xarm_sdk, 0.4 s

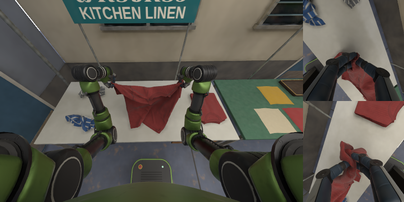R 584 -200 1220, 32 -4 -95, -81 -53 -25, 0, tips 0 -12 143, 12 2 146, -12 3 145. L 583 259 1220, 32 5 -95, 81 -52 25, 0, tips 0 11 144, 12 0 147, -12 -3 146. Base. Head 0 55. Camera 107 0 1703, 57 0 -82, 0 -100 0
right.set_servo_cartesian([583.7, -199.9, 1219.8, -165.1, -11.9, -59.9])
right.set_gripper_position(0)
right.move_thumb(0.0, -11.7, 143.0)
right.move_index(11.5, 2.5, 146.3)
right.move_middle(-11.5, 3.2, 145.2)
left.set_servo_cartesian([583.1, 259.1, 1219.5, 165.4, -11.8, 60.3])
left.set_gripper_position(0)
left.move_thumb(0.0, 11.1, 144.3)
left.move_index(11.5, -0.5, 146.7)
left.move_middle(-11.5, -3.2, 145.8)
base.move(0.0, 0.0, 0.0)
head.move(0.0, 55.0)

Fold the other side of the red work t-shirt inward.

right.set_servo_cartesian([583.9, -199.8, 1242.9, -165.1, -11.9, -60.0])
right.move_thumb(0.0, 15.0, 126.6)
right.move_index(11.5, -22.2, 131.4)
right.move_middle(-11.5, -17.3, 133.2)
left.set_servo_cartesian([582.3, 259.3, 1242.8, 165.3, -11.9, 60.3])
left.move_thumb(0.0, -18.8, 125.5)
left.move_index(11.5, 25.3, 130.4)
left.move_middle(-11.5, 20.2, 132.0)
base.move(0.0, -0.1, 0.0)
head.move(0.0, 54.8)
